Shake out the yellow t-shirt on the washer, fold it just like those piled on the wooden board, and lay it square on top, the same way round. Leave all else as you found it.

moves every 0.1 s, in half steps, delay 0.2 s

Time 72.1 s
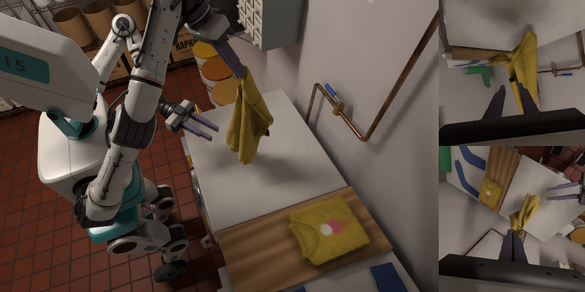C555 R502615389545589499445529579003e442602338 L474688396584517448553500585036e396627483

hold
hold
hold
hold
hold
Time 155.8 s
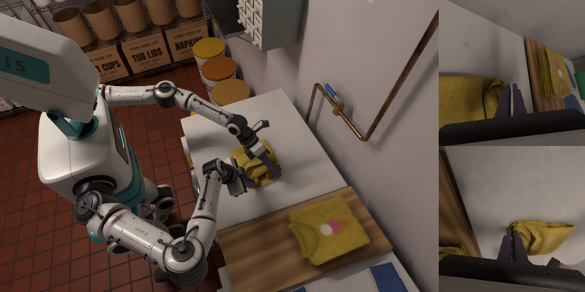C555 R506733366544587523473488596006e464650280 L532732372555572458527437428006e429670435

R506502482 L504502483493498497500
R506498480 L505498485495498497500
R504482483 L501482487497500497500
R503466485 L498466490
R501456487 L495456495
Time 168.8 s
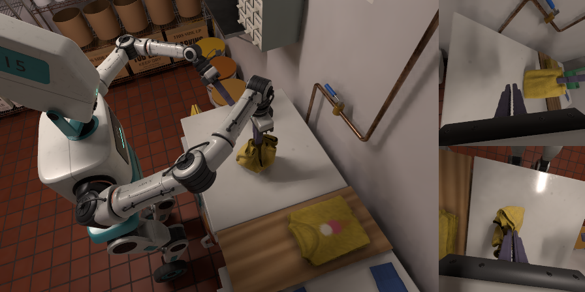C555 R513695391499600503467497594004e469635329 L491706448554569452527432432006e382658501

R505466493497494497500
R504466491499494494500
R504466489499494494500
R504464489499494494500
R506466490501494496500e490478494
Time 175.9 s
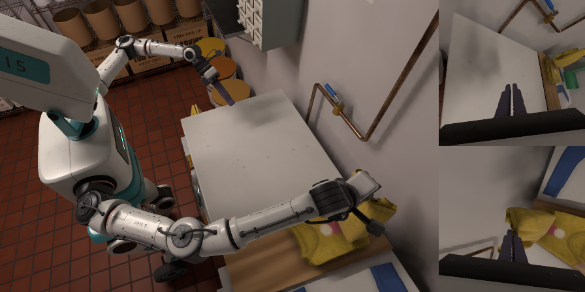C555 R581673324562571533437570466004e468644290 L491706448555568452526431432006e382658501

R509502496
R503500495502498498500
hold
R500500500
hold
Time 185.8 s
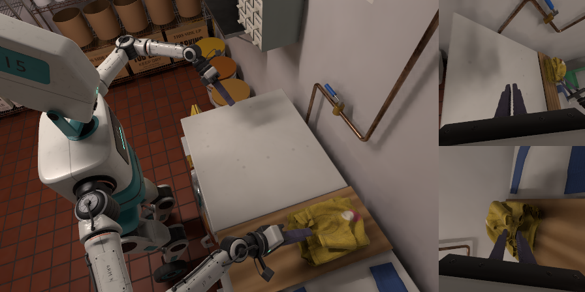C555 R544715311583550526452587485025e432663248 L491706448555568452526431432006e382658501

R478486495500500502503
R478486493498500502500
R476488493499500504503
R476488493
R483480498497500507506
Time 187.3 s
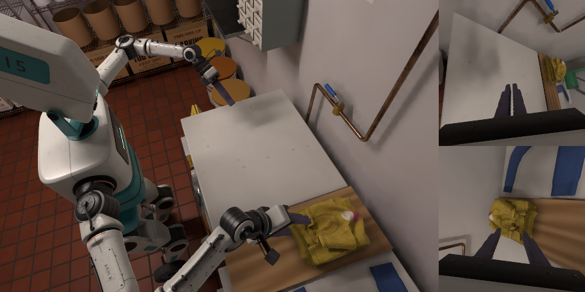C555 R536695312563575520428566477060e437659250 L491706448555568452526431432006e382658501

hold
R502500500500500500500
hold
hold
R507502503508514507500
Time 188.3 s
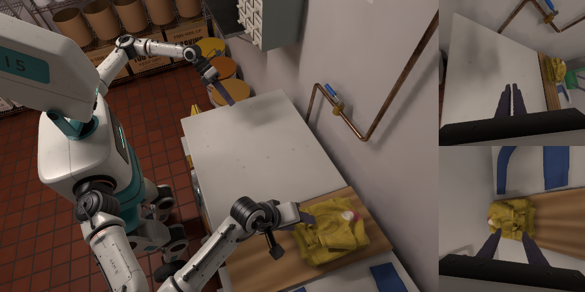C555 R540694313558580515419559498057e443656255 L491706448555568452526431432006e382658501

R517502502515530513500
R517502504515532513500
R516502507515532513500e526484527
R515502505515530513500
R517500502515530513500
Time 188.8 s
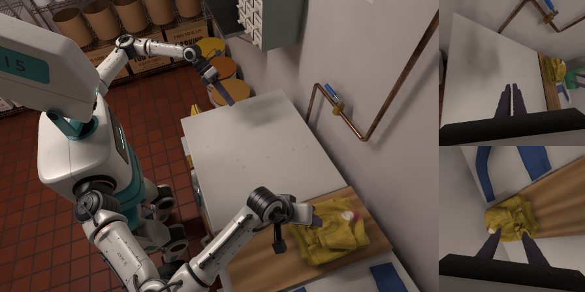C555 R544695314550586511416545530057e451654261 L491706448555568452526431432006e382658501

R517504504514532515500
R515506505513532513500
R513508505510530510500
R513510503510528510500
R513512503510528510500
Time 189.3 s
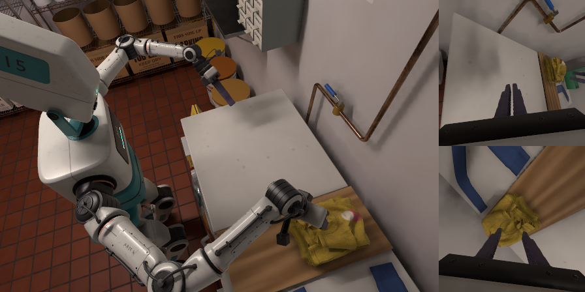C555 R548696315542590509425529559057e458651269 L491706449555568452526431432006e382658501

R513514503510530510500
R513512503510530510500
R513510503510530510500
R513510503510530510500
R513512503510528510500
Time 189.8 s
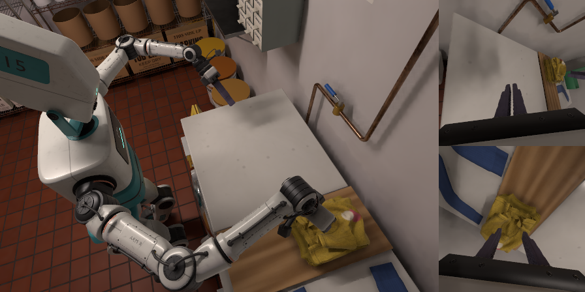C555 R552699316535594508442515580057e463651276 L491706448555568452526431432006e382658501

R513512503508528510500
R513510503508530510500
R513510505510528508500
R509508502507516505500e508492519
Re501494504
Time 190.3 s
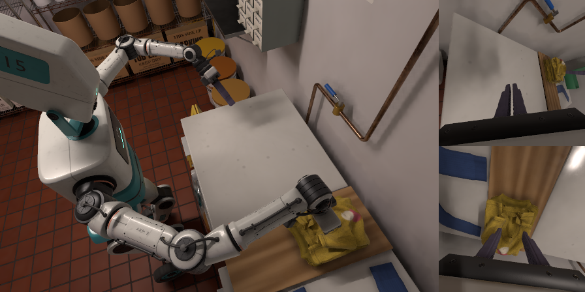C555 R555702317527596508466502594057e467651285 L491706449555568452526431432006e382658501

hold
hold
R500500500
hold
R500506500
R500518500
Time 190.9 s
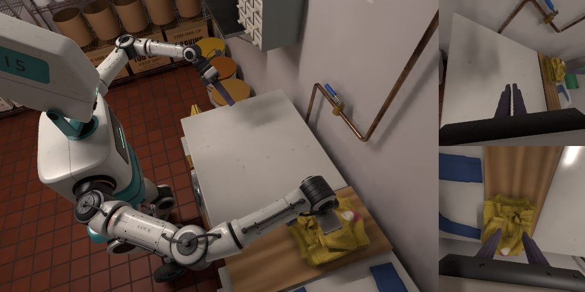C555 R556703318526596509470500595057e468650288 L491706448555568452526431432006e382658501

R500528500498502500500
R500532498
R500530500500500500500
R500530500
R500530500
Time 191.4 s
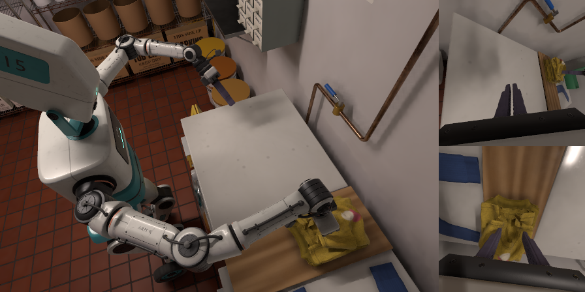C555 R556709317526596507471501596057e468653287 L491706449555568452526431432006e382658501

R500530500
R500524498500500500506
R497512497
R495504495500500500513
R492502493
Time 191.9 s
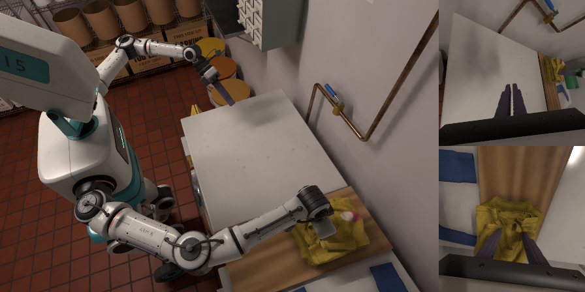C555 R556716317526596508470500596057e468656286 L491706448555568452526431432006e382658501

R492502493500500500519
R493502495
R493500495500500500507
R494500493
R494500493500500500507
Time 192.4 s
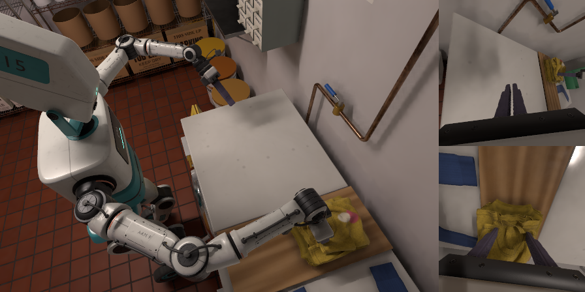C555 R554717316526596508470500596085e467657283 L491706448555568452526431432006e382658501

R493502495
R493502495500500500507
R492502493
R492502493500500500508
R492502493
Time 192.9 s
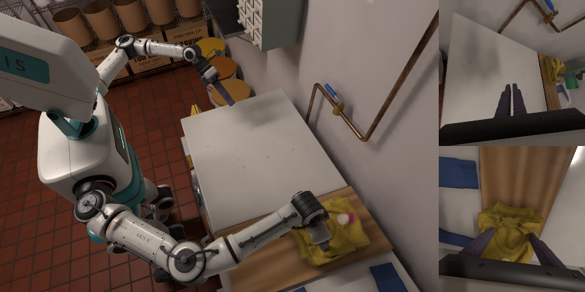C555 R552717314527596508470500596099e465657280 L491706448555568452526431432006e382658501

R492502493500500500507
R490502494
R490502494500500502507
R492500493
R492500493500500500507
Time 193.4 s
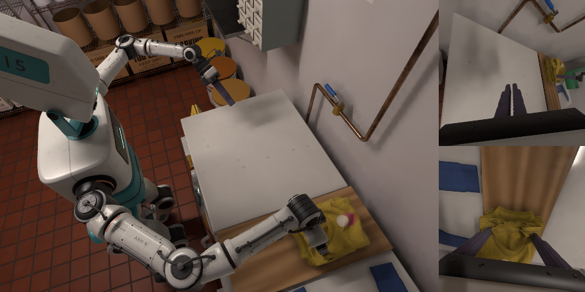C555 R550717313527596508470500596121e464657277 L491706448555568452526431432006e382658501

R490502494
R493502495
hold
hold
hold
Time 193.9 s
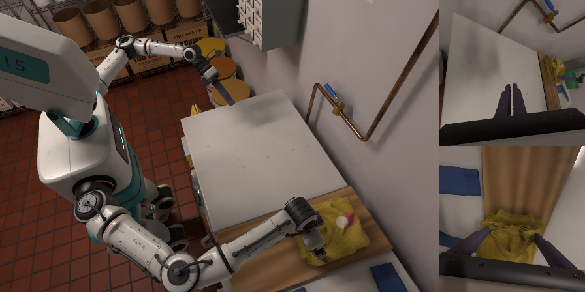C555 R548718311527596508471500596128e462657274 L491706448555568452526431432006e382658501

R498486500
R498472498e498482500
R496464499
R498464500
R506462507500498502500
R514460515499498504500
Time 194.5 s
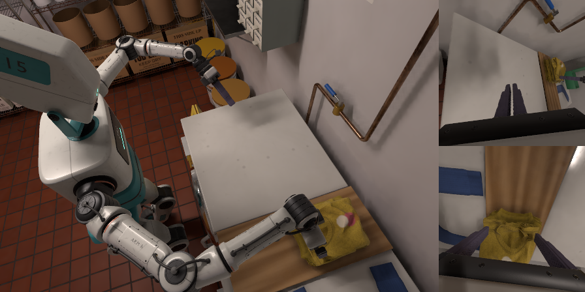C555 R547712311526596508471500596128e462655274 L491706448555568452526431432006e382659501

R519458520499500504500
R519458520
R519460520498500502500
R518462518498500502500
R513476512
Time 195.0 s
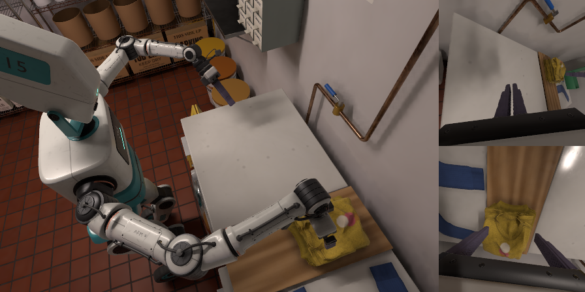C555 R551701315524597508470500595128e466650283 L491706448555568452526431432006e382659501

R505492503
hold
hold
R513504501503500487494
R525506501507500474488
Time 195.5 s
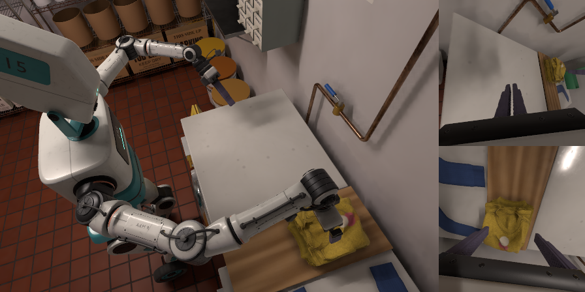C555 R553697317523597507470500595128e468648290 L491706448555568452526431432006e382659501

R529506500510500469500
R531504501510500469493
R529504502510500471500
R529504502510500469494e474514457
R529504502510500469500
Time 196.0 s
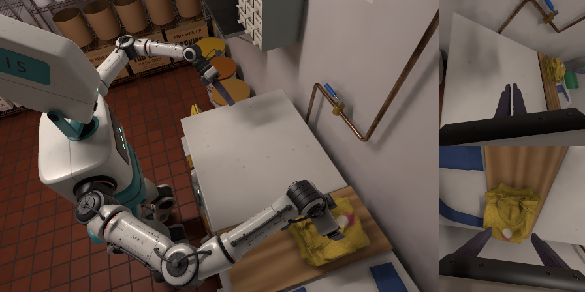C555 R560698318545588513470501595109e464652278 L491706448555568452526431432006e382659501

R529504502510500469494
R529504500510500469500
R527502500510500469493
R527500500510500469500
R527500500510500469494
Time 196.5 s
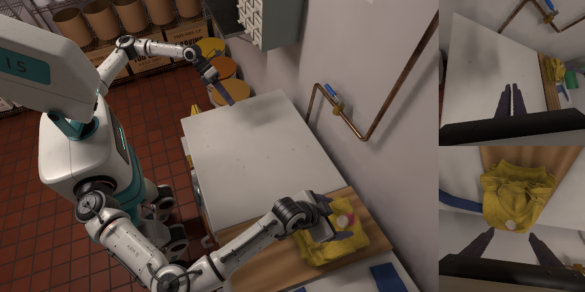C555 R568699318568571520471501596090e458657268 L491706448555568452526431432006e382659501

R527502500510500469500
R525504501508498472500
R513514501506498482500
R500526500
R493530497
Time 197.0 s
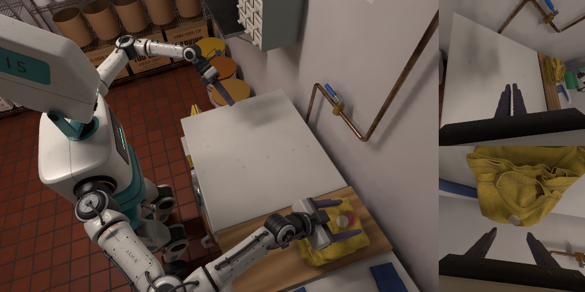C555 R575700318584548526470500595084e454662264 L491706448555568452526431432006e382659501

R493532497
R493532497
R496532499
R496526499
R494518499
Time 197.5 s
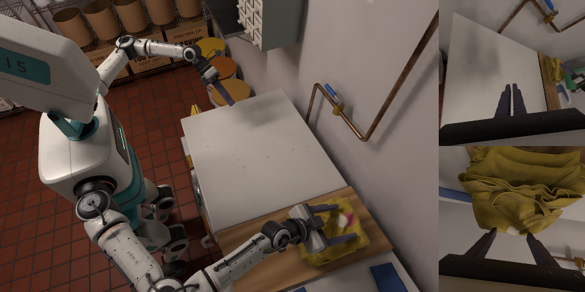C555 R573708318584547526470500595084e452665262 L491706448555568452526431432006e382659501

R493516497
R493516497
R493518497
R493516497
R498512498
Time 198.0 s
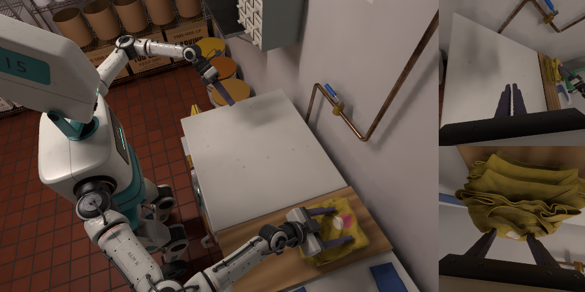C555 R572713317584547526470500595084e452667262 L491706448555568452526431432006e382659501

R500510500
R500512500
R500512498
R500512498
R500514500
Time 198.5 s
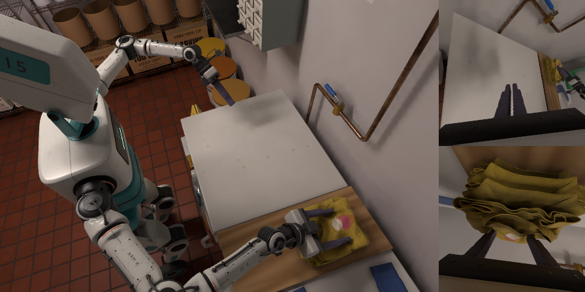C555 R571715317585546527470500595084e451668262 L491706448555568452526431432006e382659501

hold
hold
hold
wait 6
R496500499499500504500
R493488497497500507500e500482498
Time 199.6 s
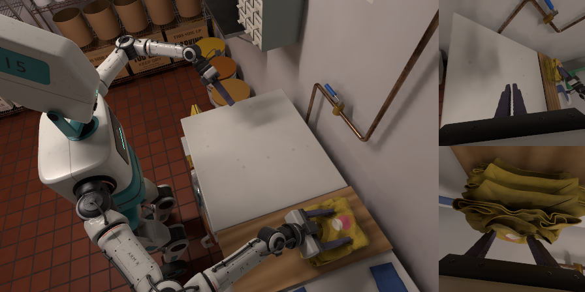C555 R572715317585546527470500595084e452668262 L491706449555568452526431432006e382659501

R493478497497500507500e500480498
R495470497499500506500e502478498
R496468499499500504500e497484497
R496468499497500507503
R489476498496500517500
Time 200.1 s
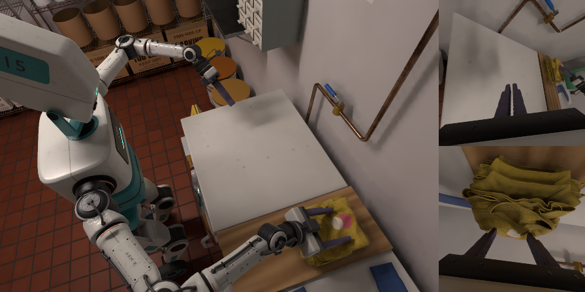C555 R570710317583550526470500595084e451665261 L491706448555569452526431432006e382658501

R482482502491500526506
R477486505489500533500
R476486503489500535500
R476486503491500535500
R476486501489500533505
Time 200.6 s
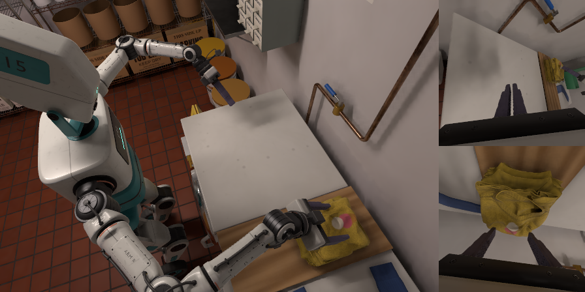C555 R566705317570568522470500595090e453660263 L491706448555568452526431432006e382658501

R476484501489500533500
R474484502489502535500
R473484500489502535500
R475482499489500533505
R474482502489500533500
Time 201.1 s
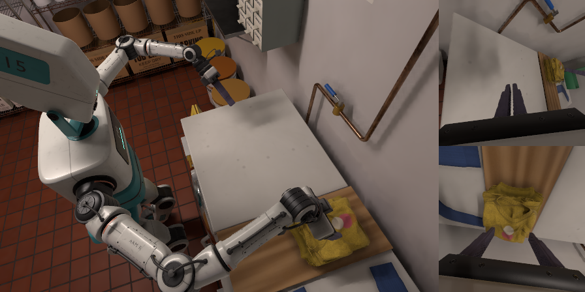C555 R559700317545588514470500595095e461654274 L491706448555569452526431432006e382658501

R474484502491500533500
R484490501494500520500
hold
hold
hold
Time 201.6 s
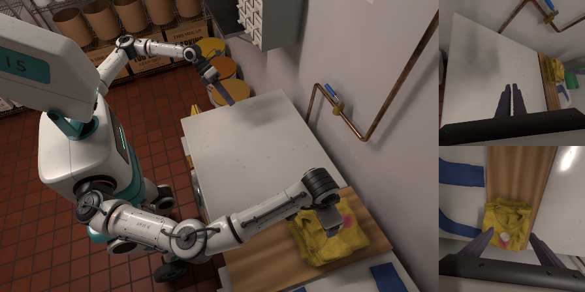C555 R553696318522597507470499595100e469648290 L491706449555568452526431432006e382658501

hold
hold
R497504503496486501494
R493508506492470502487
R493510508492464502500e501496504
R493510508494464501481
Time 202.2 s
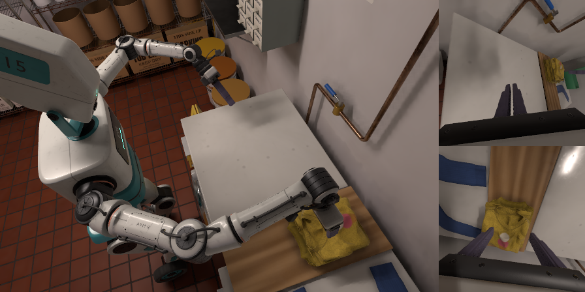C555 R553697318521598507463502593100e469648290 L491706448555568452526431432006e382658501

R493508508494464501500
R493510508492464502475
R493510508492464502500
R493510508494464501489
R493508506494464501500
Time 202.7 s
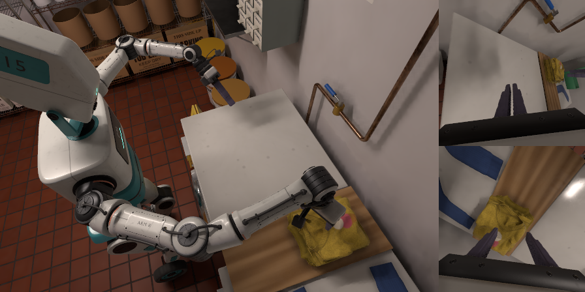C555 R551700320517598507434507574075e469648291 L491706448555568452526431432006e382658501

R493508506492464502494
R493510508492464502500
R493510508492464502494
R493510508494466501500
R493508508494466501493
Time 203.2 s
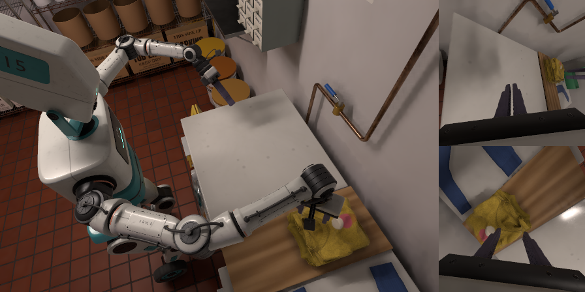C555 R549702322514599506412510547055e470649293 L491706448555568452526431432006e382658501

R493508506492464500500
R493510506492464500494e500496500
R493510506494464501500
R495508507494464501493
R495510507492464502500
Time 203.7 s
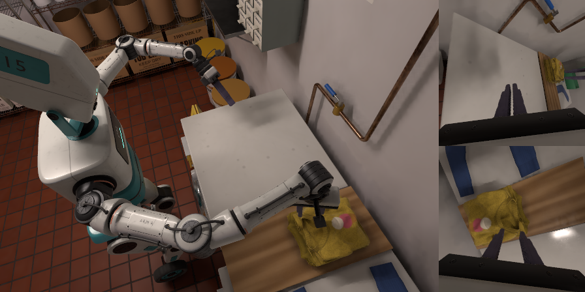C555 R547705323512599503402511514043e470649294 L491706448555568452526431432006e382658501

R493512508492468502500
R495518503496480501500
R498528500
R500532498500500502500
R498532498
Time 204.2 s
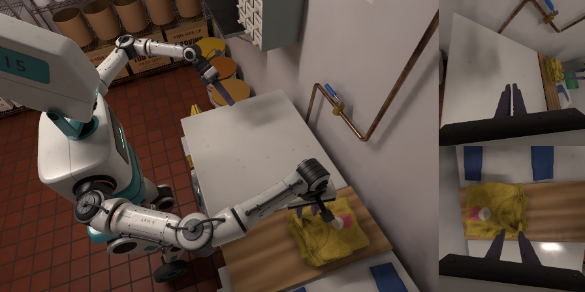C555 R546709325510599501401510487036e471651295 L491706449555568452526431432006e382658501

R498532500500500502500
R498530498500500502494
R498518500
R498506498500500500490
R498500498500500500490
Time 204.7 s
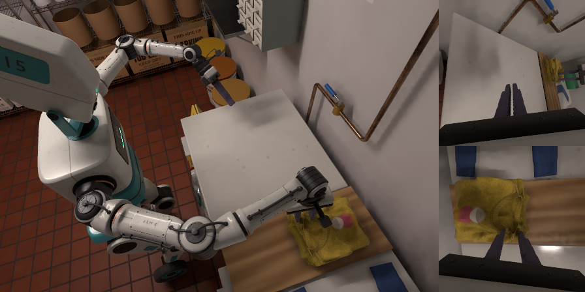C555 R545717325508600501401508487036e471655294 L491706448555568452526431432006e382658501

R498500498500500500493
R498500500
R498498500500500500490
R498498498500500500490
R498500498500500500490
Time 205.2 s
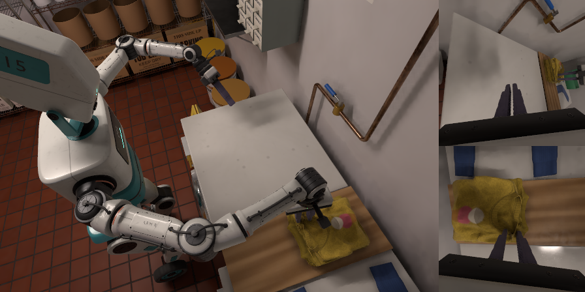C555 R545717324508600501401508487026e471655293 L491706448555568452526431432006e382658501

R498500498500500500492
R498500498500500500492
R498500498500500500492
R498500500500500500495
R498500500
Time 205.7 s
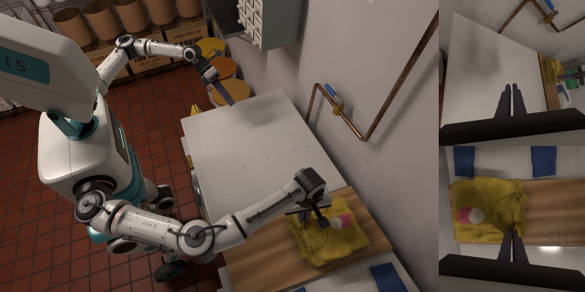C555 R544717324508600501401508487005e471655292 L491706448555568452526431432006e382658501

hold
hold
hold
hold
hold
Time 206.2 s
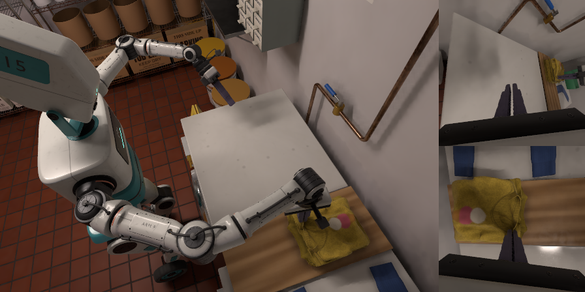C555 R544717324508600501401508487002e470655291 L491706448555568452526431432006e382658501

hold
R496498499500500498500
R494496499501500494500
R491494498503500493500
R491496498503500493500
R492500500500500492500e488494474
R492502500500498492500
